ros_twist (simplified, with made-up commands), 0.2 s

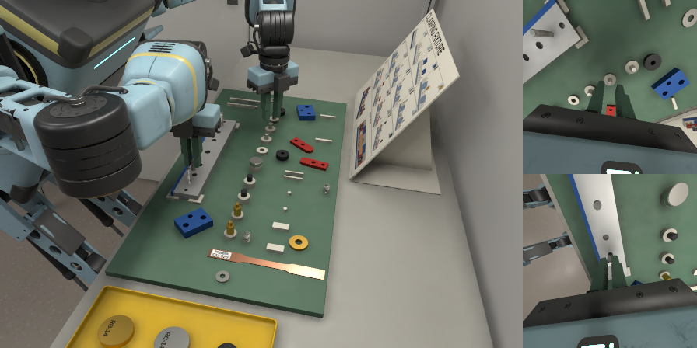R 363 -98 886, 0 -1 -100, 100 0 0, 9. L 479 139 882, 0 1 -100, 70 71 0, 20. Base. Camera 633 -755 1385, -15 78 -61, 98 21 3

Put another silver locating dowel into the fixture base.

right_twist: {linear: {x: 0.004, y: 0.002, z: -0.030}, angular: {x: 0.00, y: 0.00, z: 0.00}}
right_gripper: {position: 0.000}
left_twist: {linear: {x: 0.000, y: 0.001, z: -0.060}, angular: {x: -0.08, y: -0.04, z: -0.04}}
left_gripper: {position: 0.020}
cmd_vel: {linear: {x: 0.000, y: 0.000}, angular: {z: 0.00}}
